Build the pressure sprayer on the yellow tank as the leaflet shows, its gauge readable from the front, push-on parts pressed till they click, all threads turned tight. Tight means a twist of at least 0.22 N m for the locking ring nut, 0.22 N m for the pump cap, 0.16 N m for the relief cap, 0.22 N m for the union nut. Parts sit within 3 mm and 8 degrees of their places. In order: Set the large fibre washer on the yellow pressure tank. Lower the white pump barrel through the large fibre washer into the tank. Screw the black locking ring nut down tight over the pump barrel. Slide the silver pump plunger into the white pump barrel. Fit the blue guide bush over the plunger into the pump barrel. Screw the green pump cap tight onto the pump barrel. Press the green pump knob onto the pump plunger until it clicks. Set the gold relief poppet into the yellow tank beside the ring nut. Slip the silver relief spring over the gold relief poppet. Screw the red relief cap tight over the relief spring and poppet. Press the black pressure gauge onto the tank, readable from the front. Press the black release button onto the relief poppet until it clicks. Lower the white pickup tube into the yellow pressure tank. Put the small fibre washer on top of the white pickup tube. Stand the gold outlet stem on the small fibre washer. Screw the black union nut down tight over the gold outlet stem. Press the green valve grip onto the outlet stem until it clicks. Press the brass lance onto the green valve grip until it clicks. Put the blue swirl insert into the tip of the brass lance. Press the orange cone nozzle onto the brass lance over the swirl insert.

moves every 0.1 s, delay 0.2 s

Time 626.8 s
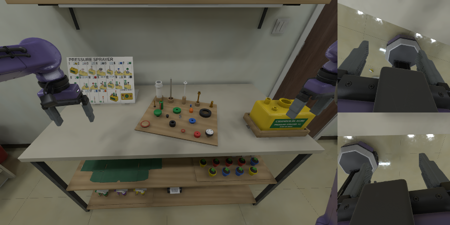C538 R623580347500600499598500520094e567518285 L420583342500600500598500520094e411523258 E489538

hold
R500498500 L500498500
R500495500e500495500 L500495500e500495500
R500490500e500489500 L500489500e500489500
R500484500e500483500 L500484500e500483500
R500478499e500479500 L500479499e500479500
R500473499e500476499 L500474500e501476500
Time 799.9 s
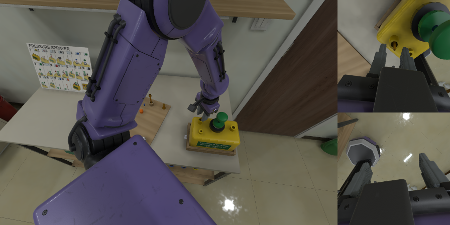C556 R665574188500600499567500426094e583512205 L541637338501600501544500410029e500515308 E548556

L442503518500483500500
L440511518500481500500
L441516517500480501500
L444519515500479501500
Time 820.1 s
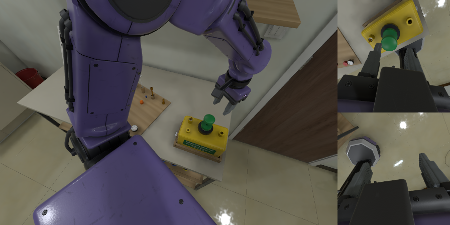C556 R665574188500600500567500426094e583512205 L552607329500600500548500412046e492507293 E548556

L450518530500484500500
L448525529500482500500
L448529526500481500500
L448532521500480501500
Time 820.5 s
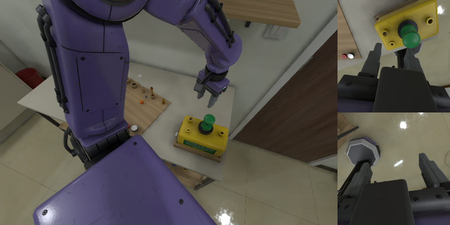C556 R665574188500600500567500426094e583512205 L537611338500600500562500422046e486505295 E548556

L449533517500479501500
L450533514500478501500
L452532512501477500500
L453531509501477500500
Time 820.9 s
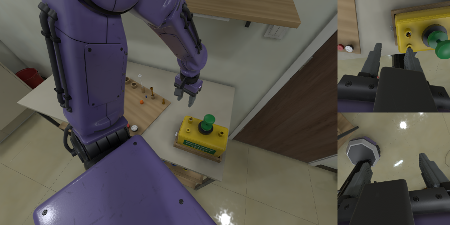C556 R665574188500600500567500426094e583512205 L519622346500600499580499440046e484505300 E548556

L454530507501478500500
L455529505500478501500
L456529504500478501500
L455529503500477501500
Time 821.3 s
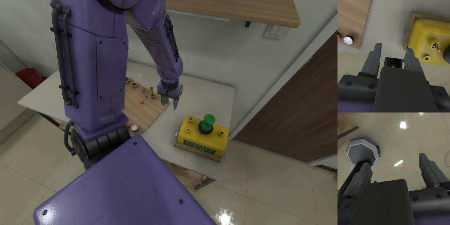C556 R665574188500600500567500426094e583512205 L502633350501600500593499464046e483507307 E548556

L454529502501477500500
L453529502501478500500
L451530501500478501500
L448530500500478501500
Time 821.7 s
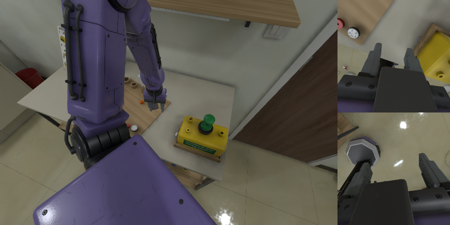C556 R665574188499600500567500426094e583512205 L486643351501600500600499492046e479511317 E548556

L445531500500478501500
L444531499501479500500
L444532498500480500500
L444533498500482500500
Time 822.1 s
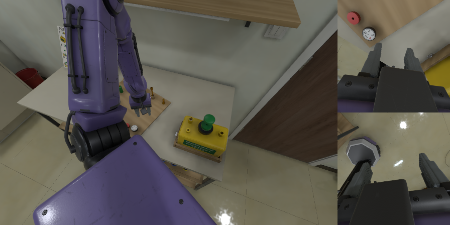C556 R665574188499600500567500426094e583512205 L467654351500600500598500519046e470517328 E548556

L447534498500483501500
L455534498501486501500
L466532498501488501500
L478529499500492500500
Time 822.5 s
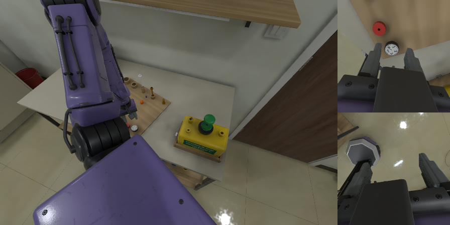C556 R665574188500600500567500426094e583512204 L448666350501600499591500541046e453527337 E548556

L488524500500494500500
L494515500
hold
hold
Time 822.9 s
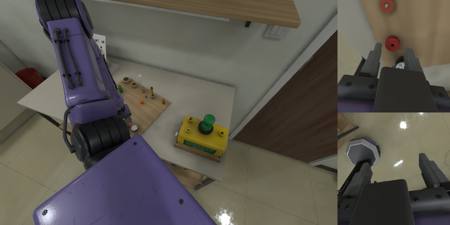C556 R665574188500600500567500426094e583512204 L440677350501600500587500550046e443537341 E548556

hold
hold
hold
L500506500500499500500
L500513499
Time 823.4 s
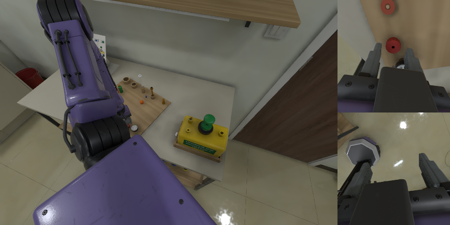C556 R665574188500600500567500426094e583512205 L439677350500600500587500550046e442539342 E548556

L500517499
L500515499
L500509500
hold
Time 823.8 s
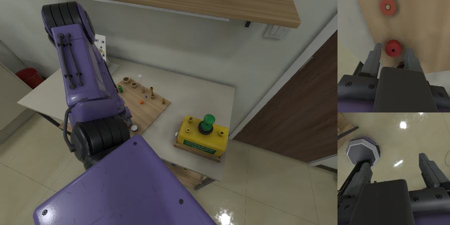C556 R665574188500600500567500426094e583512205 L439682350500600500586500551046e441542344 E548556

hold
hold
hold
L500500500500500500479
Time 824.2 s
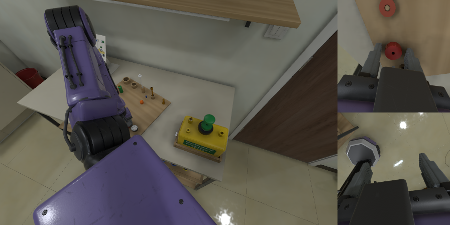C556 R665574188500600500567500426094e583512205 L439683350500600500586500551046e441544344 E548556

hold
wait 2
L500499500
L502490500
L505478501500499500500
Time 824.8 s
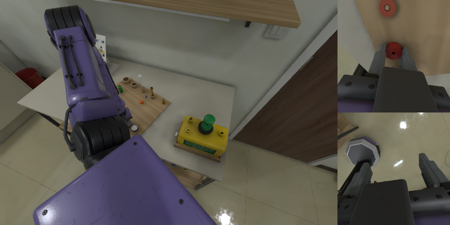C556 R665574188500600500567500426094e583512205 L439683350500600500586500551031e441544344 E548556

L515466504500498500500
L527459507500497500500
L539457508500496500500
L546458507500495500500
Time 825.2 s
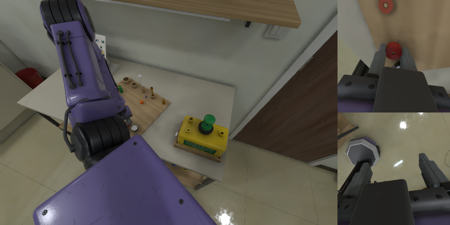C556 R665574188500600499567500426094e583512204 L442677350500600500586500552031e444538342 E548556

L549460506500495500500
L550461504500494500500
L549461501500494500500
L550461498499494499500
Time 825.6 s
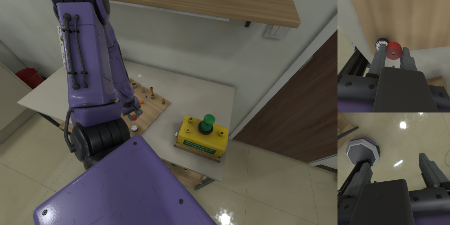C556 R665574188500600499567500426094e583512205 L456662353500600501583500556031e461524336 E548556

L550461495499493499500
L551462494500493499500
L551463492500493500500
L552464491500493500500
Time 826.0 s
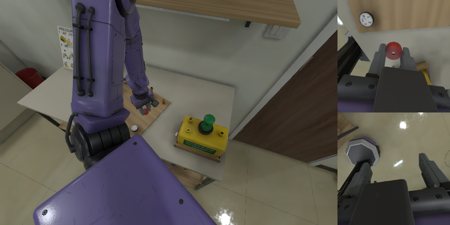C556 R665574188500600499567500426094e583512205 L474648353500600500578500563031e479514322 E548556

L553466489499493499500
L555469487500493499500
L556472486500494499500
L557475485500494499500e511499463
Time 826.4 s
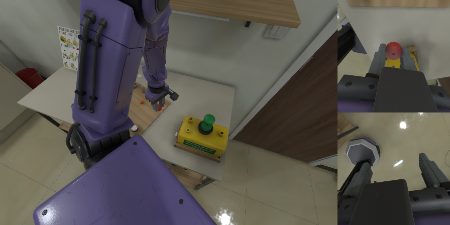C556 R665574188500600499567500426094e583512205 L492635349499600501572500569031e493509303 E548556

L558480484499495499500e501497479
L558485485499495499500e495496492
L552494487e496498504
L543502489500497499500e498501511
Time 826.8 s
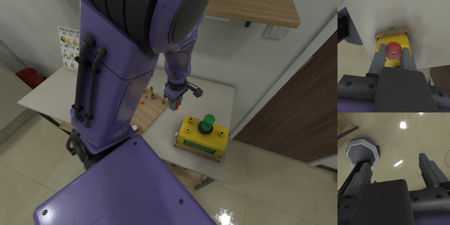C556 R665574188500600499567500426094e583512205 L512626344499600501567500574031e498509289 E548556

L529510493500498499500e501503516
L518514496e504504515
L508512498500499499500
hold
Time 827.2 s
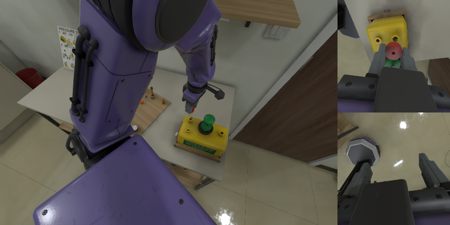C556 R665574188500600499567500426094e583512205 L528626339499600500564500577031e498509291 E548556

hold
hold
L500506501
L500514501
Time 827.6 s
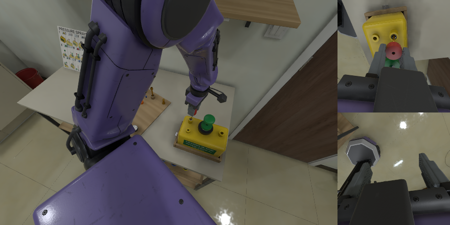C556 R665574188500600500567500426094e583512205 L530629338500600500563500578031e499510293 E548556

L500523501
L499526500
L499523500
L500518500
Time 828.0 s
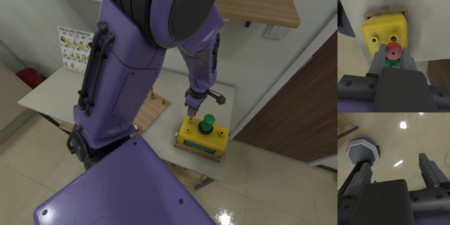C556 R665574188500600500567500426094e583512205 L530633339500600500563500578031e501512296 E548556

L500510500
hold
hold
hold
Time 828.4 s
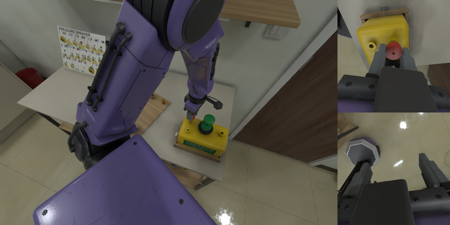C556 R665574188500600500567500426094e583512205 L530640339500600500563500578031e504515300 E548556

L500500500
hold
L500502500
L500504500
L500505500
L500506500
L500506500
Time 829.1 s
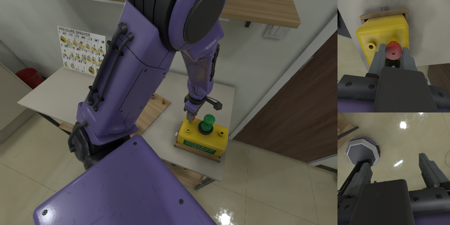C556 R665574188500600500567500426094e583512205 L530641339500600500563500578031e505515301 E548556

L500506500
L500505500
L500505500
L499506500
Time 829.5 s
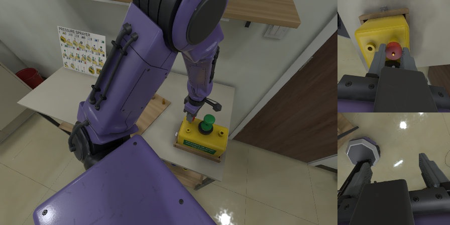C556 R665574188500600500567500426094e583512205 L530643339500600500563500578031e506516302 E548556

L499506500
L500505500
hold
L500500500
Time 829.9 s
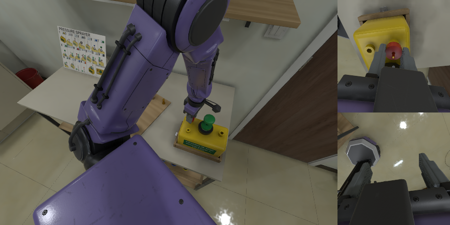C556 R665574188500600500567500426094e583512205 L530645339500600500563500578031e506518303 E548556

hold
hold
hold
hold
